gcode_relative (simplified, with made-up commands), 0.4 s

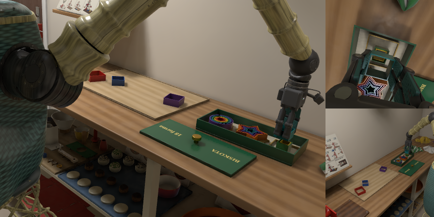R 575 -761 85, 0 2 -100, -98 18 0, 49. Base. Camera -546 -835 533, 84 40 -37, 46 -88 9

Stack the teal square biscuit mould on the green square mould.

G91 G1 X0.3 Y-7.5 Z-3.4 A0.0 B0.0 C0.0 S43.7
